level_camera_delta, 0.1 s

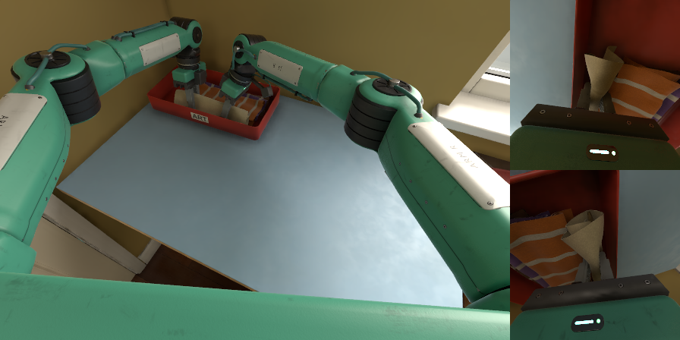R -89 524 602, -38 92 -6, -38 -21 -90, 17. L -198 530 646, -4 97 -22, 38 22 90, 17. Base. Head 4 54. Camera 575, 0 81 58, 100 0 0

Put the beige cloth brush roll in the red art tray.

R500505502500500500494 L501505501500500500494 B500500500
